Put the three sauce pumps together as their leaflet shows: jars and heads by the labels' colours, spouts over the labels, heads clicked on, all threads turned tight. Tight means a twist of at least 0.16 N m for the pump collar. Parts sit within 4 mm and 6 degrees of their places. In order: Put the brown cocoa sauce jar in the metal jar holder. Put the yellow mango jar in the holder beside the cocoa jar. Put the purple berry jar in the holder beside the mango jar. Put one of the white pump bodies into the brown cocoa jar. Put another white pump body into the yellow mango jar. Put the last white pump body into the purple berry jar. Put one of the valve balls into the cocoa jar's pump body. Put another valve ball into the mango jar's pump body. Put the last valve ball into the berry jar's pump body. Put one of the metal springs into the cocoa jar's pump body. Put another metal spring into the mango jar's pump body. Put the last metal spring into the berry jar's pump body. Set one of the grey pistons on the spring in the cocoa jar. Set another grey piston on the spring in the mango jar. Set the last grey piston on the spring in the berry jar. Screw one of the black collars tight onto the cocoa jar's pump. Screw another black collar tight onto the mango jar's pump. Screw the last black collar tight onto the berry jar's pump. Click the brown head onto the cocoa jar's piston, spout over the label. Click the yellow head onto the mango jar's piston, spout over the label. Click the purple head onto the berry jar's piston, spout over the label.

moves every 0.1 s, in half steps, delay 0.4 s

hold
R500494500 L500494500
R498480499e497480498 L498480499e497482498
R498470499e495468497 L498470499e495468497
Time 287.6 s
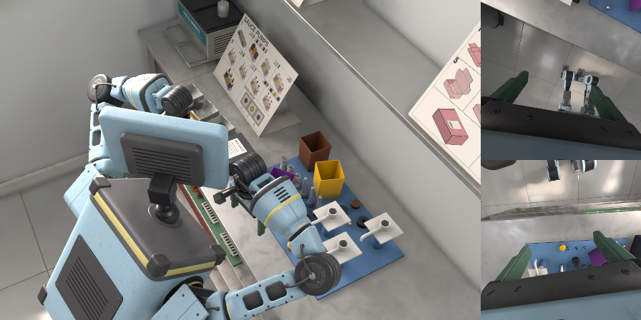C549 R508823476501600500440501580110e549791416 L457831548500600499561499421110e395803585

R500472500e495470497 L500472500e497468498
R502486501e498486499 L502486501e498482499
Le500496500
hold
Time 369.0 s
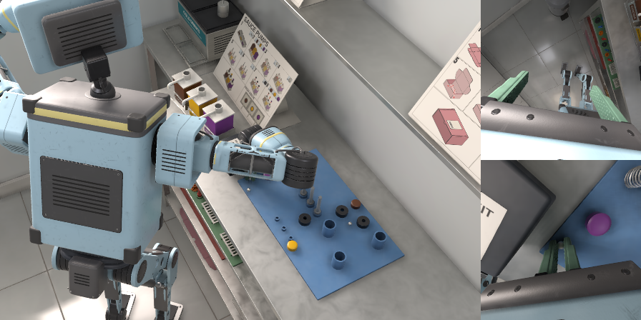C549 R514889566500600500599500483012e545801504 L358793621500600500598500478110e291775612

R497420508e495492475
R493408514
R482408531
R471416551
R462432568e518506589
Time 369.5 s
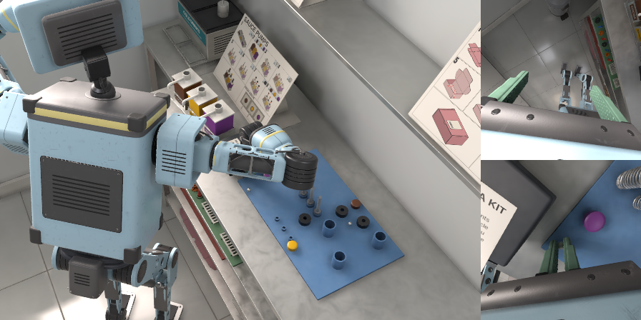C549 R514882567500600500599500483012e544799502 L359793621500600500598500478110e291775612

R458444578e513500607
R455454583
R451462585
R450468587501502498500
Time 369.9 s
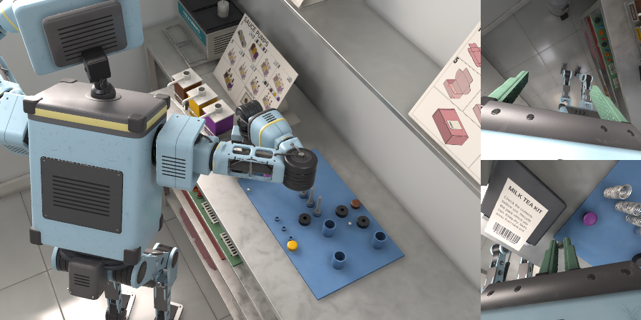C549 R510863573500600500599500483012e545800505 L358793621500600500598500478110e291775612

R449474588
R449476588e471490608
R450478589e467486600
R450480589
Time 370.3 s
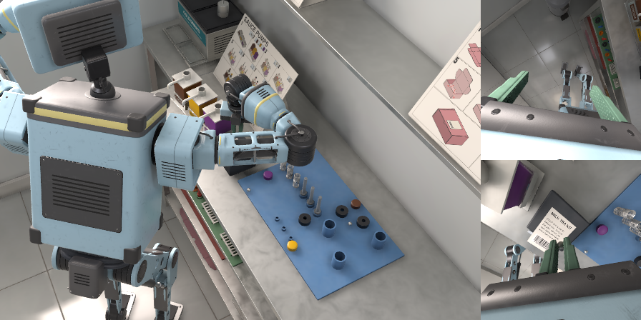C549 R500852590500600500599500483012e546800529 L358794621500600500598500478110e291775612

R448482590
R448480590
R449482588
R450482589
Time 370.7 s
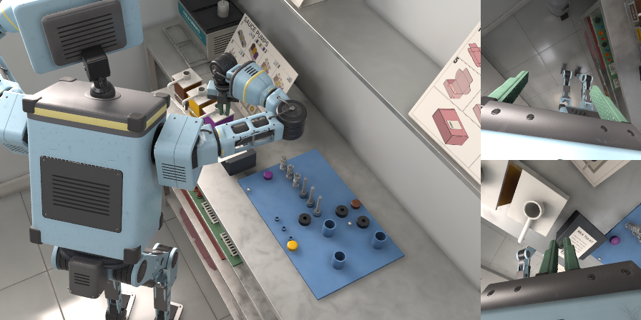C549 R488846610500600500598500482012e540798553 L358793621500600500598500478110e291775612

R449482591
R449484591501502498500
R449486591
R449492591
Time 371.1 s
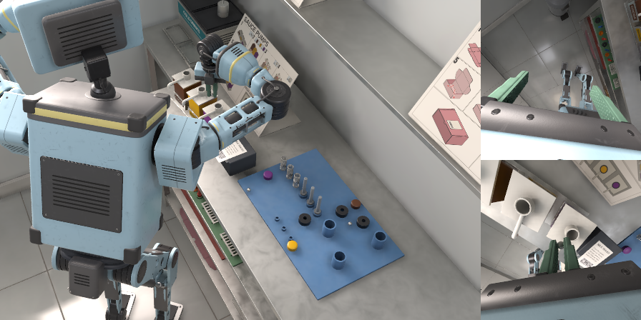C549 R477842629500600499598500482012e528796573 L358793621500600500598500478110e291775612

R450500589503500499500
R455514583
R461526573
R475536548
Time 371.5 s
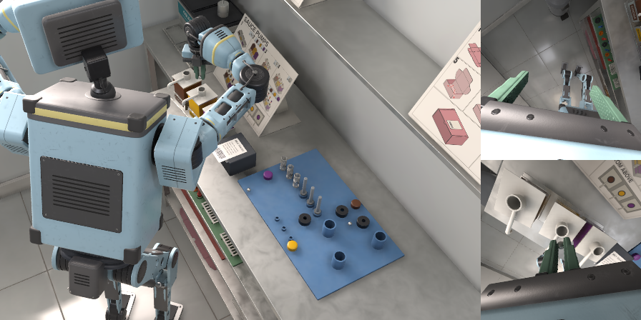C549 R465838649500600499598500482012e511794589 L358793621500600500598500478110e291775612

R489538524
R499524509
R501508503
hold
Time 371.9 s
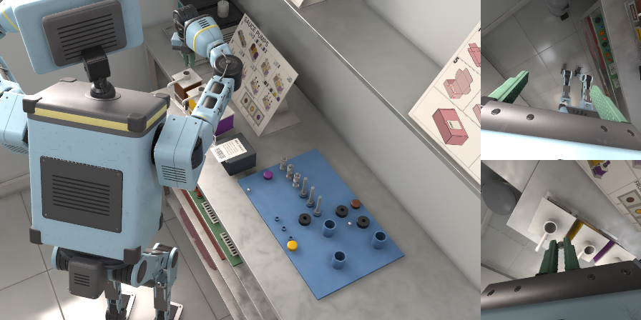C549 R453842668500600499598500481012e487795601 L358793621500600500598500478110e291775612

hold
R496512499500500500507
R491522499502500501500
R493528500
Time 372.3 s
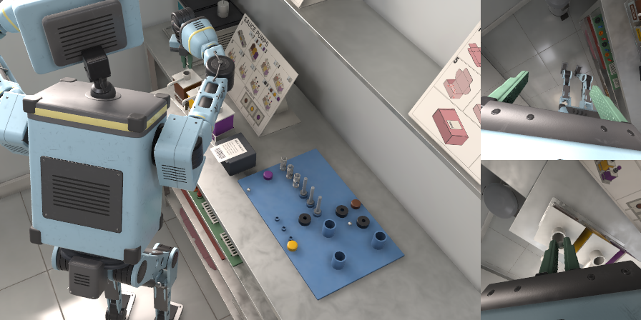C549 R453846670500600500598500481012e486797601 L359793621500600500598500478110e291775612

R497526501
R500518500
R500506500
hold
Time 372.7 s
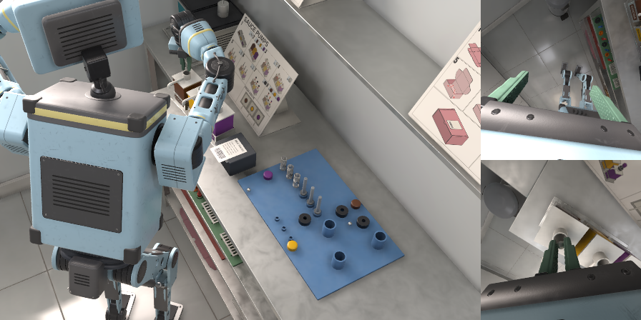C549 R451849670500600501598500482013e486798601 L358793621500600500598500478110e291775612

hold
R500500500499500502511
hold
R500500500500500500500
hold
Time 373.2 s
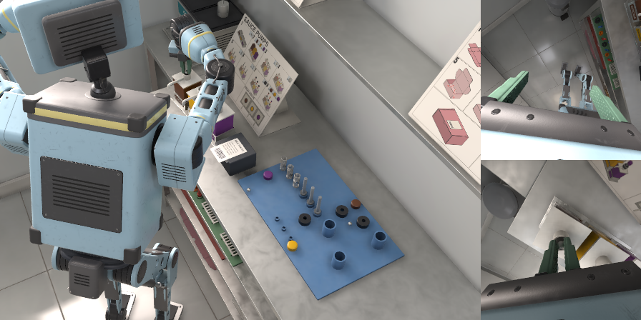C549 R451852670500600501598501481013e486800601 L358793621500600500598500478110e291775612

hold
hold
hold
hold
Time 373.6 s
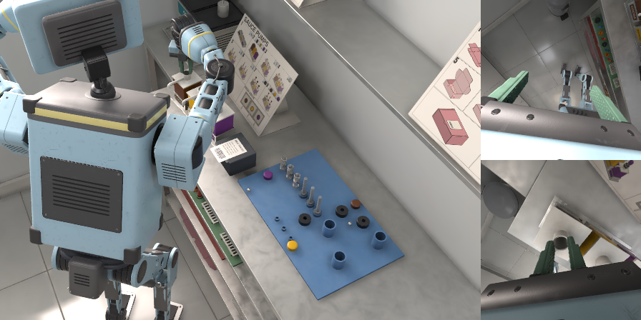C549 R451852670499600500598501482024e486800601 L358793621500600500598500478110e291775612

hold
hold
R505474496
R512448489500502500500
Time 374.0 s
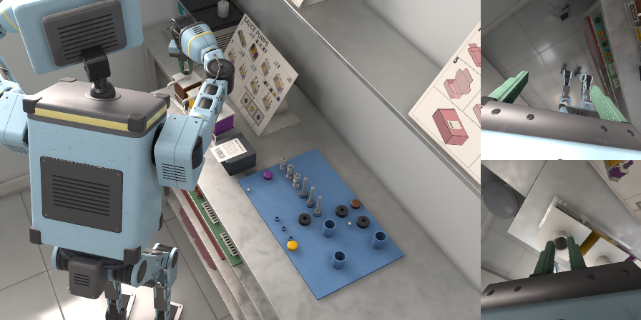C549 R451852670499600500598501482024e486800601 L358793621500600500598500478110e291775612

R528442468500506500500
R547454447500510500500
R563470434500514500500e596482453
R572484423497516501500
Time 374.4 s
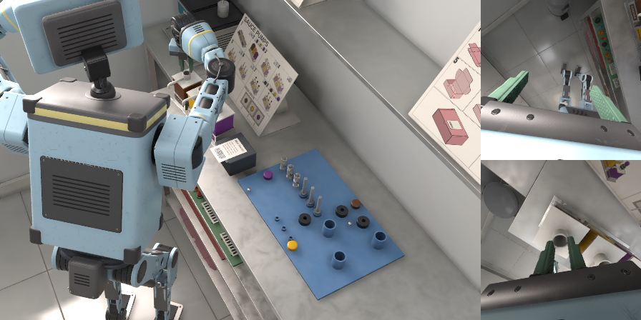C549 R452848669499600501598501481024e486799601 L358793621500600500598500478110e291775612

R576498418497516501500
R576504418499516502508
R576510418499516502500
R576514418497516501500
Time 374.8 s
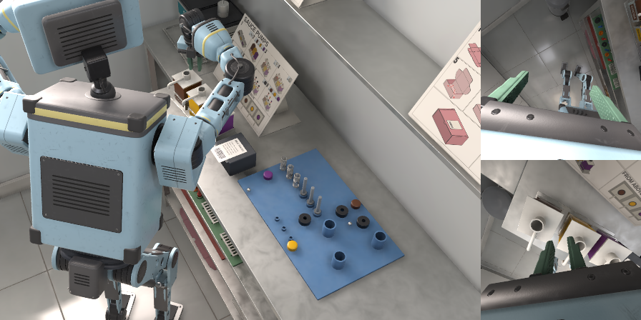C549 R463839658500600501596501473024e502794594 L359793621500600500598500478110e291775612

R574516417497516501500
R575514420497516501500
R575514420498516499500
R576514418500516500500
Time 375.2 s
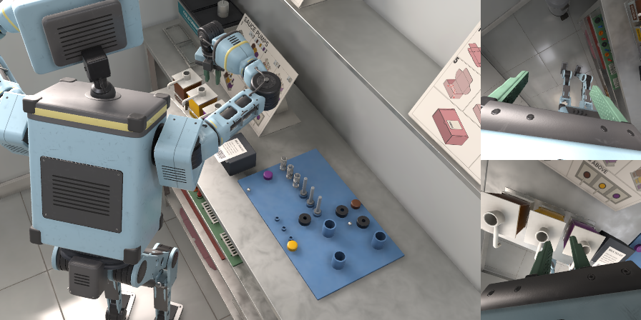C549 R482841638499600501592501460032e526796575 L358793621500600500598500478110e291775612

R576514418499514502500e543500399
R575512420497514501500
R575512420498516499500
R575514420498516499500
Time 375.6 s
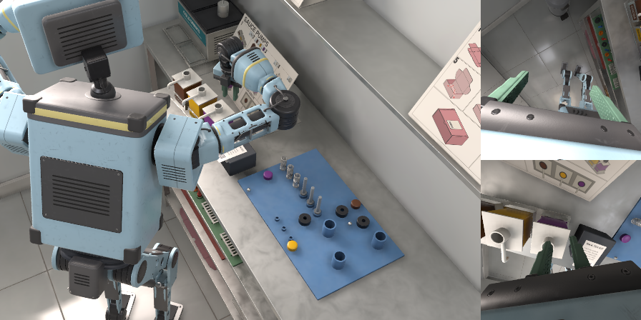C549 R497843623500600501587501451032e536797561 L358793621500600500598500478110e291775612

R575512420500516500500
R575514420500516500500
R575514420498516499500
R575512420498516499500
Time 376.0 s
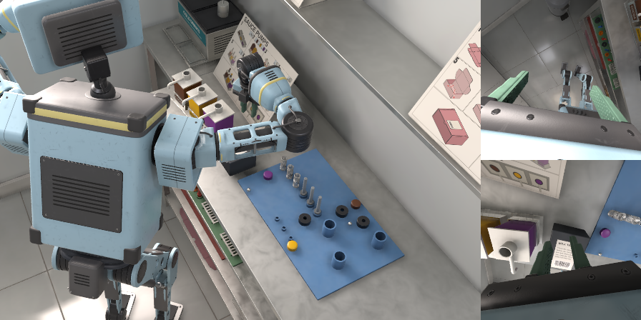C549 R513846605500600500581501441032e545798538 L358793621500600500598500478110e291775612

R575512420500514500500
R575512420500514500500
R575514420498516499500
R576514421498516499500e477500427
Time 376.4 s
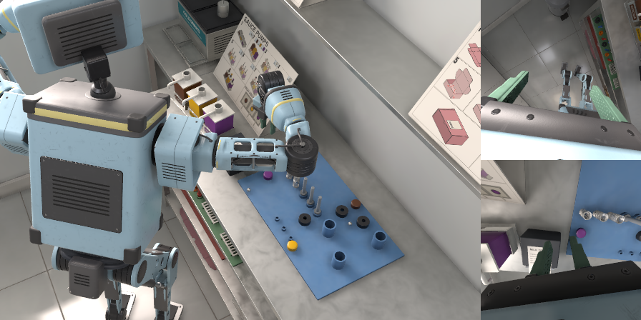C549 R530849587500600500573500431032e546799515 L358793621500600500598500478110e291775612

R576512421500516500500e473502432
R575512420500516500500e474500442
R573514419498516499500e475498450
R575514420498516499500e477498456
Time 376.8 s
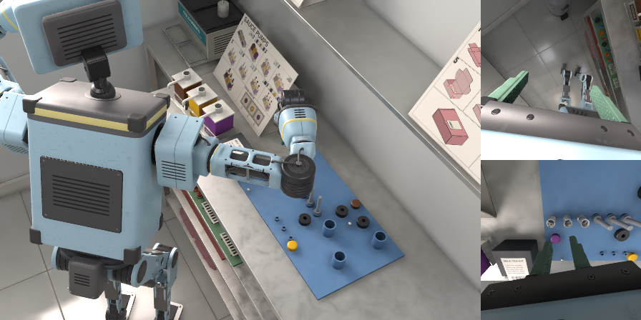C549 R547852570500600500564500423032e542797495 L358793621500600500598500478110e291775612

R575518420500516500500e480498465
R575522420500516500500e483498472
R574524422498514499500e486498478
R572530423498514499500e490500486
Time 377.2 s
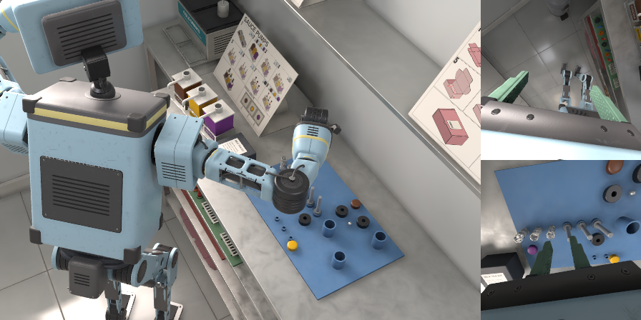C549 R563855552500600500554500416032e537797482 L358793621500600500598500478110e291775612

R571536425498514499500e498508496
R567544427499514497500
R559560436499512497500
R549570448498510499500
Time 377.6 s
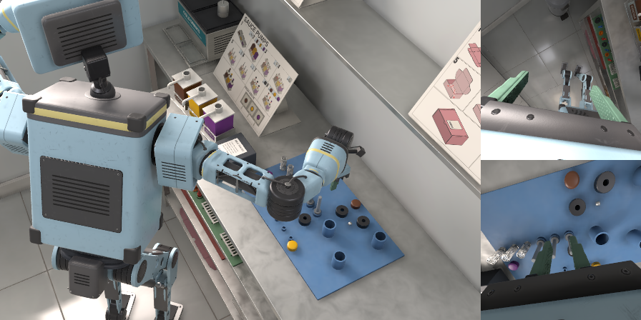C549 R580860535499600500545500410032e533797476 L358794621500600500598500478110e291775612

R530564469500506500500
R514552486e505516511
R505530496499502497500e502514504
Re500504500
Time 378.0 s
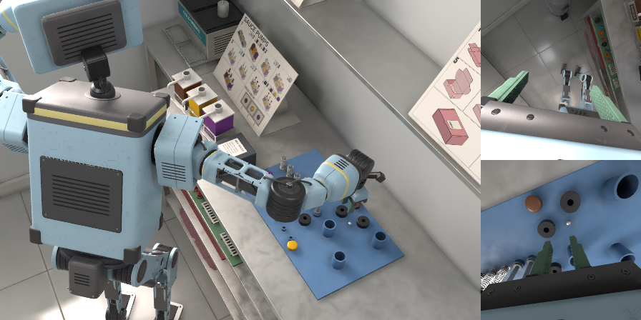C549 R594872520500600500535500406032e533798476 L358793621500600500598500478110e291775612

Le502508504
Re498500499
hold
hold
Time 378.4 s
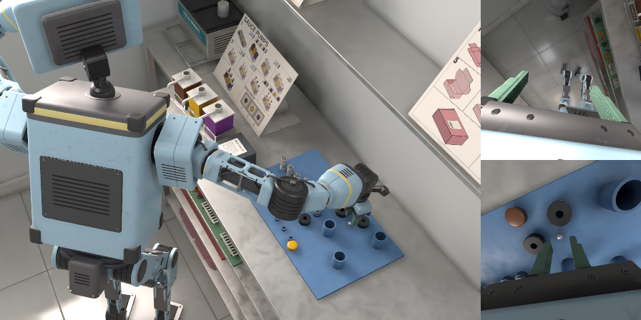C549 R597881517500600500533500406032e535801479 L359793621500600500598500478110e291774612

R503518499502498501500
R506534502502496501500
R505536503
R502530501
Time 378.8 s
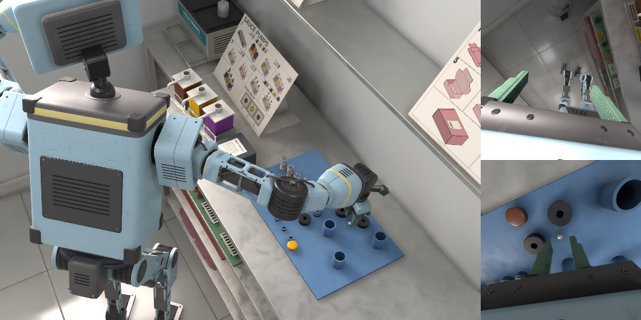C549 R597881517500600500533500406032e535801479 L358793621500600500598500478110e291775612

hold
R500504500
hold
R500502500500500500468
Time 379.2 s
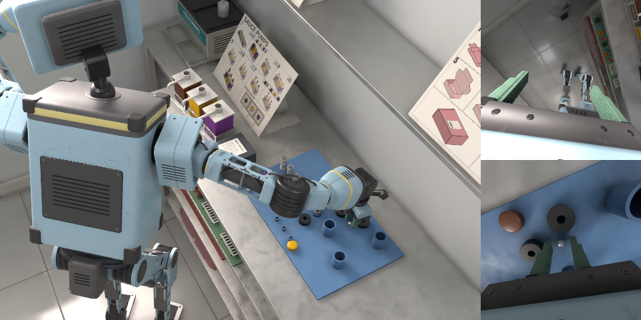C549 R598887518500600500534500406032e537802481 L359793621500600500598500478110e291775612

hold
hold
hold
hold
hold
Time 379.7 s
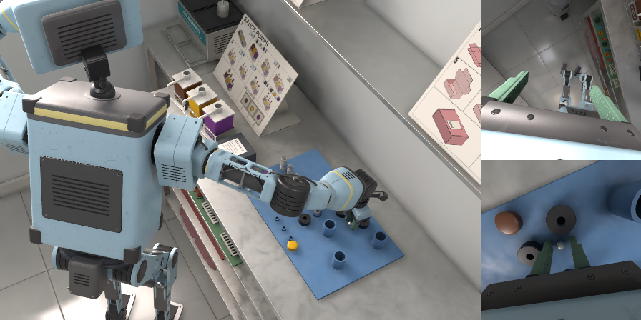C549 R598889518500600500534500406025e537802482 L358793621500600500598500478110e291775612

R497472501
R494442506
R481422518
R467418536e483490472
R451426552
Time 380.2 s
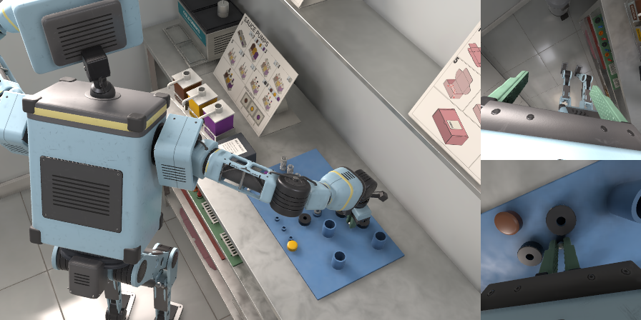C549 R598889518500600500534500406012e537802482 L358793621500600500598500478110e291775612

R441438564
R433452568
R430460573
R426468576e507502512
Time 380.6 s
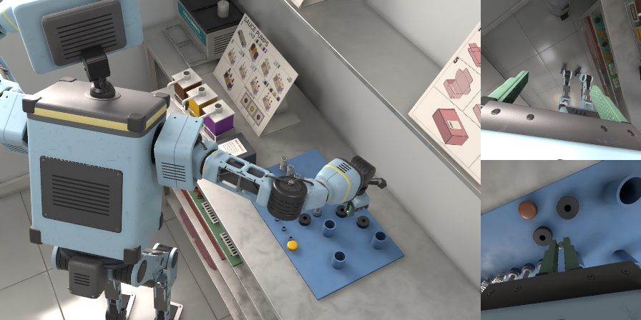C549 R593873521500600500535500406012e534799477 L358793621500600500598500478110e291775612

R425474577e511506517
R426480576e515502524
R425482577e517500528
R423486576
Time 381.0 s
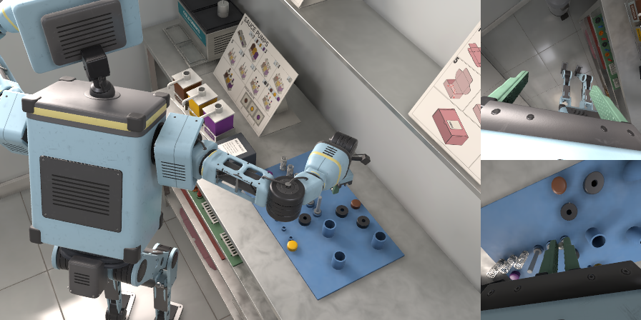C549 R579862536501600500535500406012e533797475 L358793621500600500598500478110e291775612

R425484577502502501500
R425484577
R425484577
R425486577
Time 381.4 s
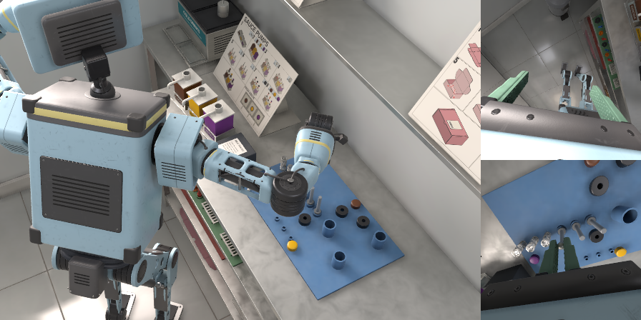C549 R563857552500600500535500406012e536797481 L358794621500600500598500478110e291775612

R425486577
R426484576
R426484576
R425484577
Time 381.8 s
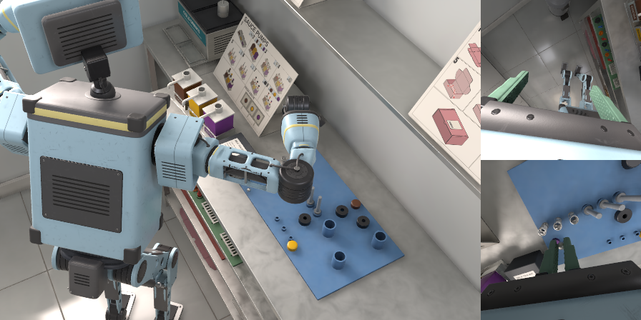C549 R546853569500600500534500406012e542797492 L358793621500600500598500478110e291775612

R425486577e507498598
R426486576
R426484576
R423486576
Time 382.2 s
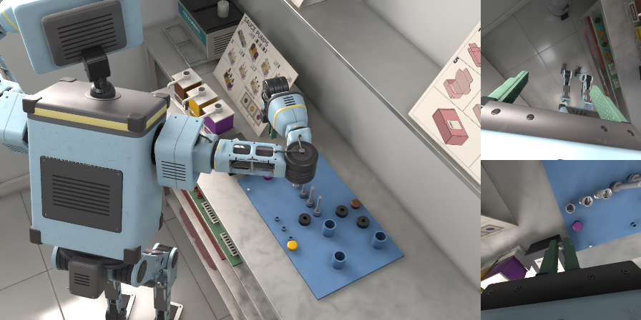C549 R529850586500600500534500406012e546798511 L358793621500600500598500478110e291775612

R425486577
R426484576e471490598
R426484576e463484595
R425484577
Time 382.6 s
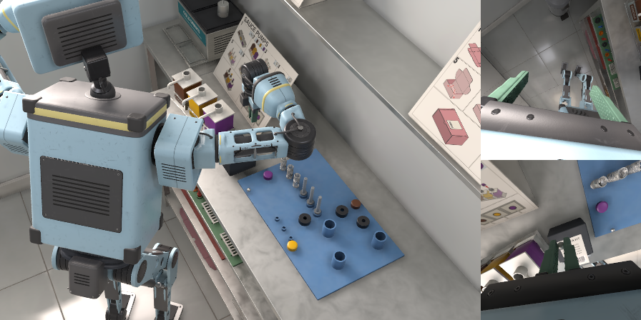C549 R513846602500600500534500406012e545798533 L358793621500600500598500478110e291775612

R425486577501502498500
R425490577
R426494576
R428502572
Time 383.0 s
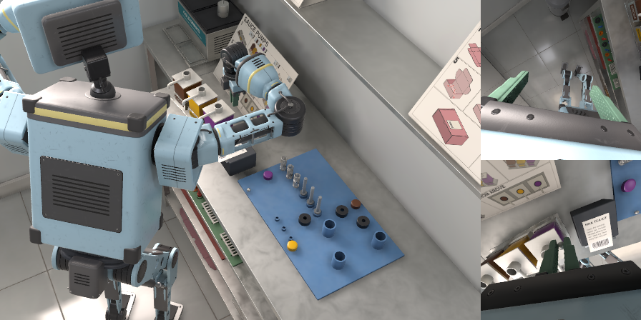C549 R496843619500600500534500406012e539796556 L358793621500600500598500478110e291775612

R435512565
R456526545
R476532525
R491522511
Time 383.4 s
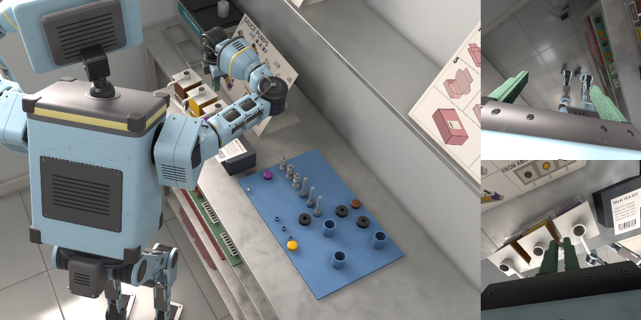C549 R479840636500600499533499406012e525795576 L358793621500600500598500478110e291775612

hold
hold
hold
R498512499501500503507
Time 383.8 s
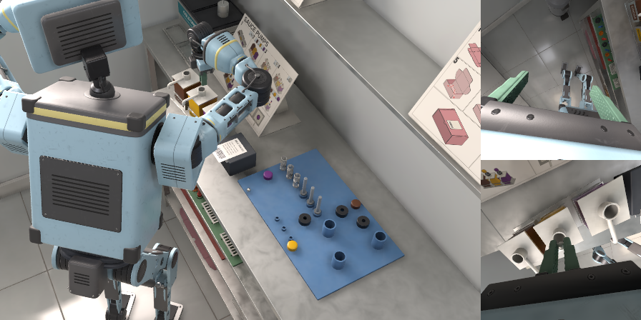C549 R469845646500600499533499406012e515797586 L358793621500600500598500478110e291775612

R496524499502500504500
R496530499
R498526499
R500516500
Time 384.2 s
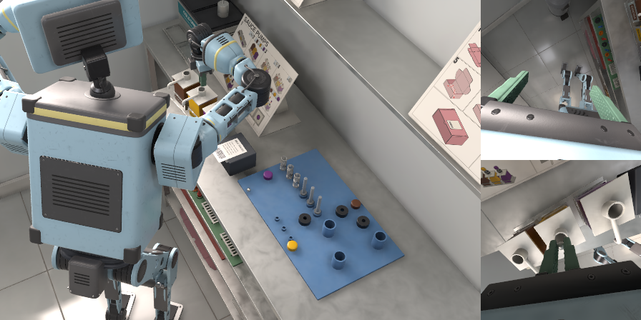C549 R468846646500600500533500406012e515797586 L358793621500600500598500478110e291775612

hold
hold
hold
R500500500500500500511
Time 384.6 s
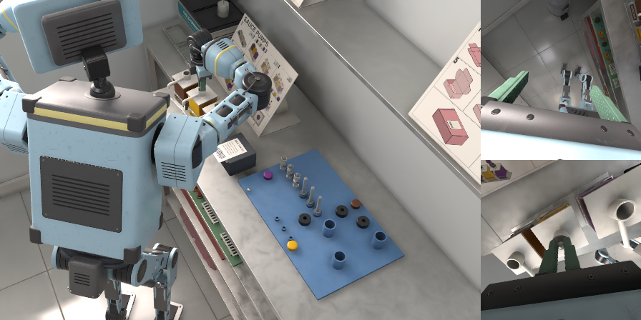C549 R468852646499600501533501406013e515801585 L358793621500600500598500478110e291775612

hold
hold
hold
hold
hold
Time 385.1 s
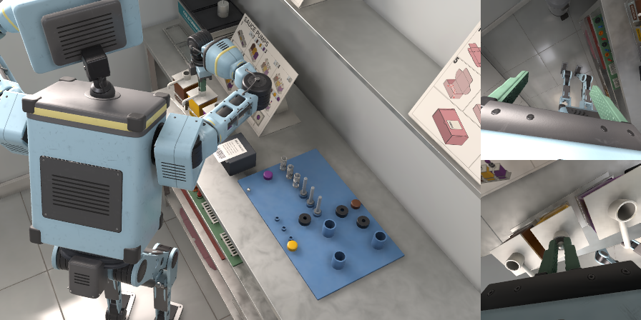C549 R468852646499600501533501406020e515801585 L358793621500600500598500478110e291775612

hold
hold
hold
R502476497
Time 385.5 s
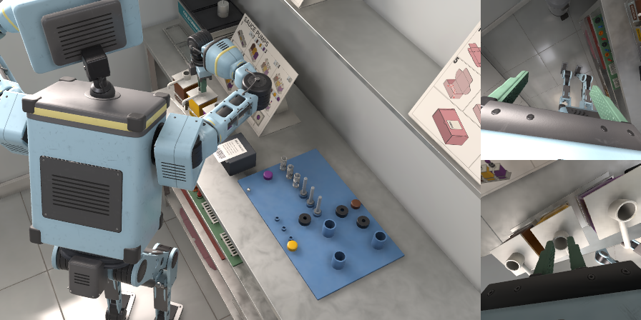C549 R468852646498600501533501406024e515801585 L358793621500600500598500478110e291775612

R505452489
R515448467501500503500e527470477
R525460444
R535476425498500503500
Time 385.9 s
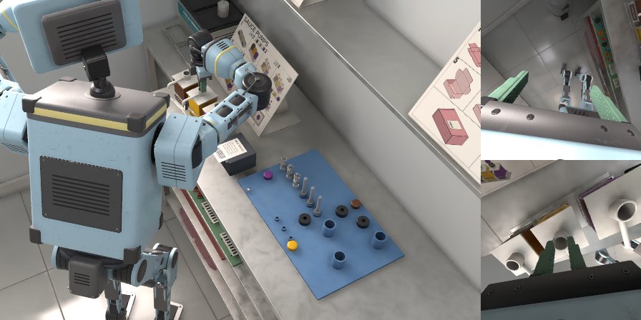C549 R468852646498600501533501406024e515801585 L358793621500600500598500478110e291775612

R541492412497500505500
R544508404497500505500
R542516403497500505508
R543520406497500505500
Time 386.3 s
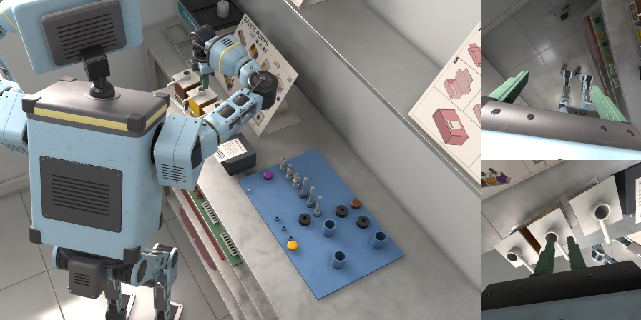C549 R471842639498600501533502406024e521796580 L358794621500600500598500478110e291775612

R543524406
R543526406496500502500
R542524408497500505500
R542526408497500505500
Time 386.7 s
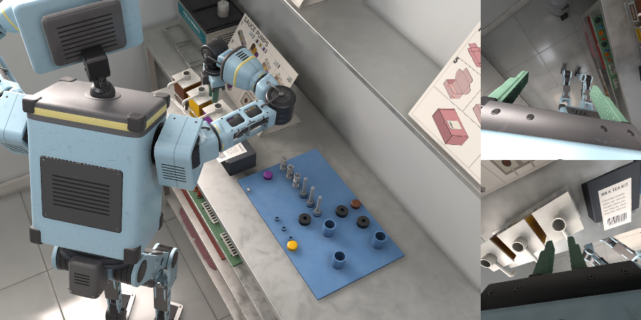C549 R480843620494600500533502406032e535797563 L358793621500600500598500478110e291775612

R542528408497500505500
R542530408
R541532409498500503500
R540538411497500505500
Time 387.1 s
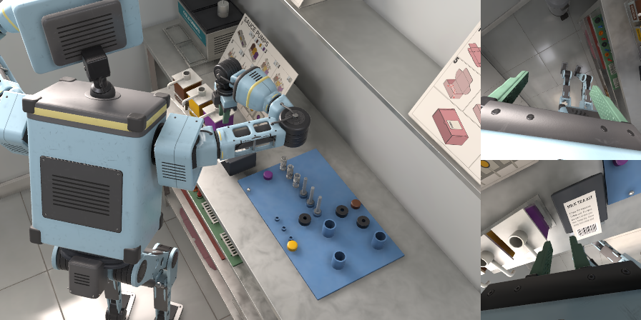C549 R491849597491600499533502406032e545800535 L358793621500600500598500478110e291775612

R539542413
R538548417498500503500e478488396
R536556421498500503500e471494409
R531566432498500503500e475490433
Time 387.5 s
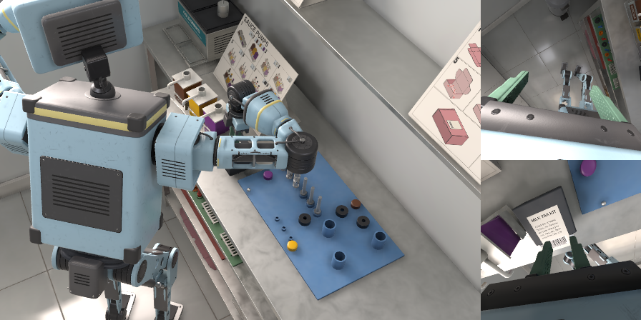C549 R499855579489599497533501405032e546800516 L358793621500600500598500478110e291775612

R524572446e483488460
R515564467
R507550486
R503528495
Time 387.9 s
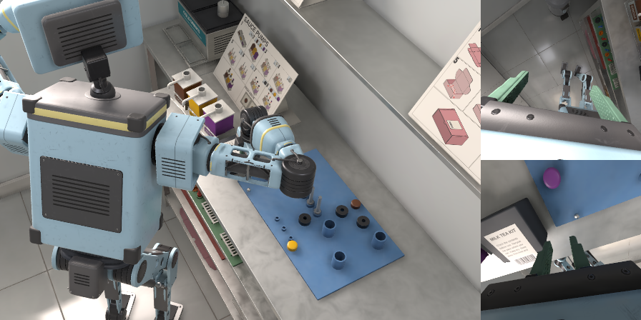C549 R508866561486599496533501405032e542797493 L358793621500600500598500478110e291775612

hold
R500498500500500500500
hold
R500502500
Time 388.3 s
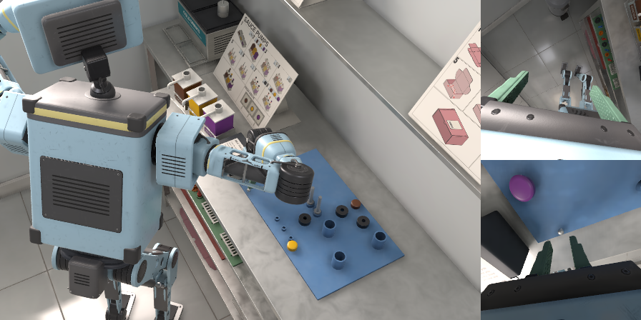C549 R512880553485599495533500406032e540796488 L358793621500600500598500478110e291775612

R502518501500498500500
R504532501500496500500
R503534499
R501528498500498500500
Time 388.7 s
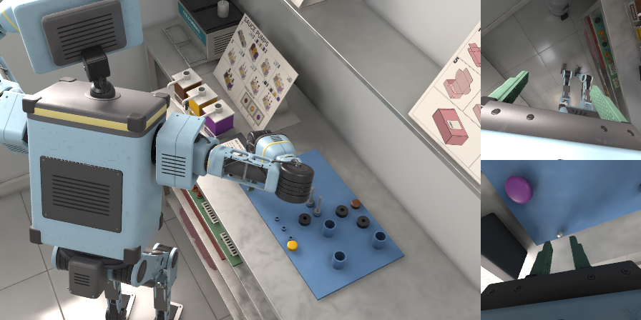C549 R512881553485599495533500406032e540796488 L358793621500600500598500478110e291775612

R501516498
hold
hold
R500500500500500500468
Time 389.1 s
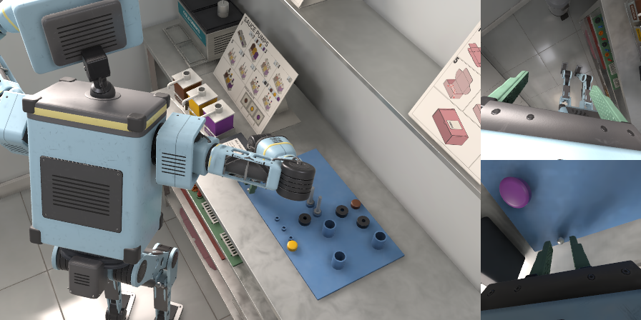C549 R512886553485599495534500406032e541796491 L358793621500600500598500478110e291775612

hold
hold
hold
hold
